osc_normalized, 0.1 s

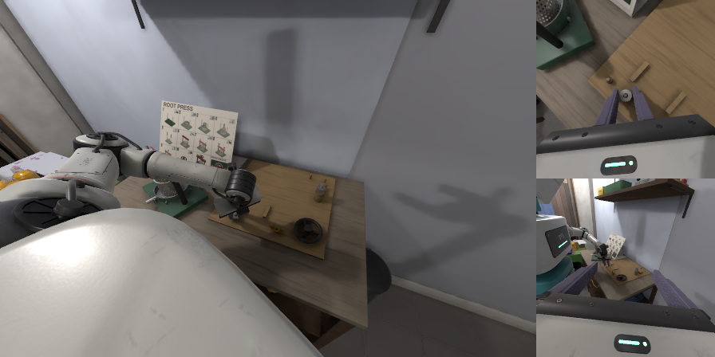R 376 -294 410, 22 96 -19, 97 -23 -6, 128. L 345 417 33, 14 42 -90, 95 -31 0, 31. Base. Head 43 41. Camera 131 57 552, 55 51 -66, 68 -73 0

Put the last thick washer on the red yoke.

[0.000, 0.000, 0.000, 0.000, 0.000, 0.000, -1.00, -0.001, -0.001, -0.004, 0.000, 0.000, 0.000, 0.65, 0.000, 0.000, 0.000, 0.000, 0.000]
